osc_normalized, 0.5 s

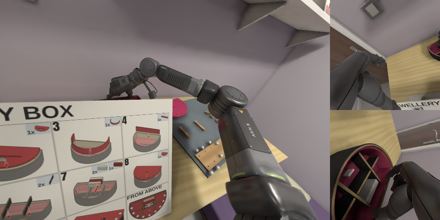R 692 -202 77, 50 -4 -86, 9 100 0, 51, tips 15 2 124, 15 91 125, 6 44 74, -10 40 66, -22 39 59. L 510 84 405, 0 0 -100, -100 0 0, 96, tips 15 12 123, 23 -106 124, 6 -106 125, -10 -40 67, -21 -39 60. Base. Head -38 22. Camera 232 -59 387, 57 -57 -59, -59 -78 20

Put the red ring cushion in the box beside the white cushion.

[-0.001, 0.003, 0.225, 0.000, 0.000, 0.000, -0.05, 0.000, 0.000, 0.000, 0.000, 0.000, 0.000, 0.000, 0.000, 0.000, 0.000, 0.000, 0.000, 0.000, 0.000, 0.000, 0.000, -0.002, 0.000, 0.000, 0.000, 0.000, -1.00, 0.000, 0.000, 0.000, 0.000, 0.000, 0.000, 0.000, 0.000, 0.000, 0.000, 0.000, 0.000, 0.000, 0.000, 0.000, 0.000, 0.000, 0.000, 0.000, 0.000]
